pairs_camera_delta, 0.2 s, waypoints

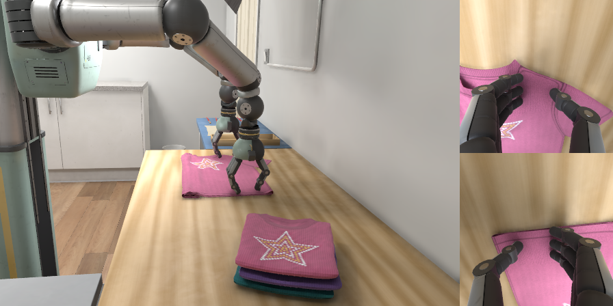R 52 97 1055, -2 96 27, -99 1 -12, 44, tips 0 -32 145, 23 30 147, 0 30 146, -23 30 147. L -12 -2 1408, -4 96 26, 99 0 14, 44, tips 0 32 145, 23 -30 147, 0 -30 147, -23 -30 146. Base. Camera 398, 3 -96 -27

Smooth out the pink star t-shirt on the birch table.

R: position x=+0 y=+3 z=+1 grip=+1 thumb thumb_x=+0 thumb_y=+0 thumb_z=+0 index index_x=+0 index_y=+0 index_z=+0 middle middle_x=+0 middle_y=+0 middle_z=+0 ring ring_x=+0 ring_y=+0 ring_z=+0 | L: position x=+0 y=+3 z=+1 rotation rx=+0.0 ry=+0.0 rz=-0.1 grip=+1 index index_x=+0 index_y=+1 index_z=+0 middle middle_x=+0 middle_y=+0 middle_z=+0 ring ring_x=+0 ring_y=+1 ring_z=+0 | base forward=+0 left=+0 turn_left=+0.0
